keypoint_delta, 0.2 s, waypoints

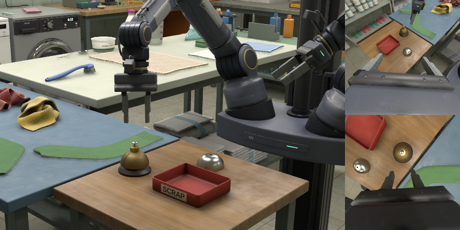R -88 455 1406, 3 98 -20, -100 4 3, 45. L 284 325 1367, -79 61 -8, -1 11 99, 110. Camera 581, 0 30 95, 100 -2 0

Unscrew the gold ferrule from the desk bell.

R501512441495505532494502530 L500500500501500500500500500
